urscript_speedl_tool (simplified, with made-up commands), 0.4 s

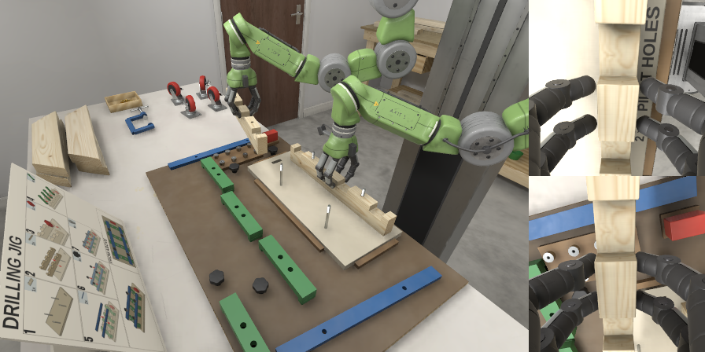R -77 448 947, 0 100 -1, 95 1 32, 23, tips 18 -20 145, 18 19 146, -18 19 146, -18 -20 146. L 200 543 692, -1 100 -1, 85 1 52, 35, tips 18 26 146, 18 -25 146, -18 -25 146, -18 25 146. Base. Camera 1481, -1 61 79, 100 1 0

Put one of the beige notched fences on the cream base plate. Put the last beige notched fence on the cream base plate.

right: speedl(in_tool([-0.042, 0.006, 0.000, 0.00, 0.00, -0.03]), a=5)
right: rq_move(238)
right: set_thumb([0.000, 0.000, 0.000])
right: set_index([0.000, 0.000, 0.000])
right: set_middle([0.000, 0.000, 0.000])
right: set_ring([0.000, 0.000, 0.000])
left: speedl(in_tool([-0.048, -0.031, -0.097, 0.00, 0.00, 0.00]), a=5)
left: rq_move(171)
left: set_thumb([0.000, 0.000, 0.000])
left: set_index([0.000, 0.000, 0.000])
left: set_middle([0.000, 0.000, 0.000])
left: set_ring([0.000, 0.000, 0.000])
set_base([0.000, 0.000, 0.000])
